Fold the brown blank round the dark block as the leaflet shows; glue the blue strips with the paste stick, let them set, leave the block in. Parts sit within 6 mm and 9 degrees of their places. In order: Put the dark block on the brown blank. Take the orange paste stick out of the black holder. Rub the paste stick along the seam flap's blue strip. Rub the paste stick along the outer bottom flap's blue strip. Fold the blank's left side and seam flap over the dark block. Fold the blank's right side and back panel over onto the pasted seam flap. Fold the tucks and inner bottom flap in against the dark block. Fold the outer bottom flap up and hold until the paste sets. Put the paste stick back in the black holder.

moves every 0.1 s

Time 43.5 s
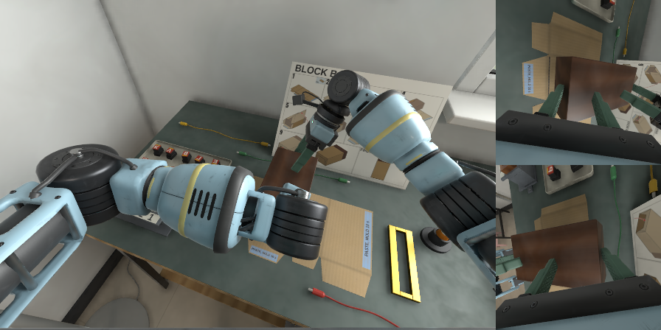C549 R529615354458588479522533592080e582575295 L514613318501582557541447574052e437566301 E500549

R495516494 L502514507504499498500e499519493
R496508493 L501506506e498508496
Le498502499
hold
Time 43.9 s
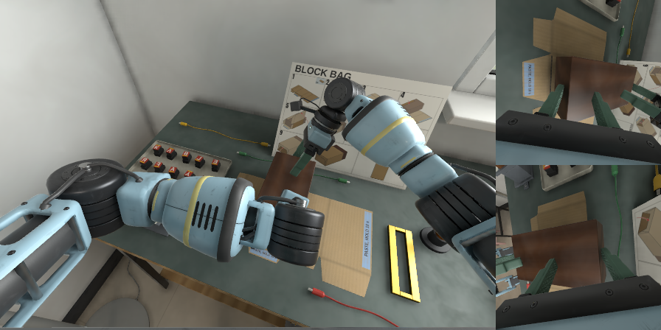C549 R529619354458588478522533592080e581576295 L514617318502581558541447574052e437572299 E500549

hold
R496500494
hold
R496501494 L501498507
R496506494 L500503508e496508497
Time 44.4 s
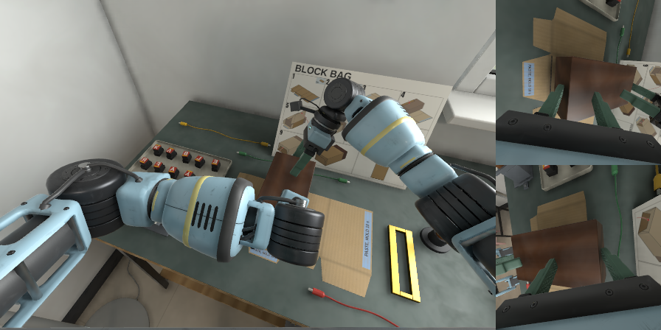C549 R529619354458588478522533592080e580576295 L514617318502581558541446574052e437572299 E500549

R495512494498499502500 L499509508e494517493
R495513494 L499510507e495517493
R496510494497499501500 L500506507e496513494
R496507493 L501504507e497511495
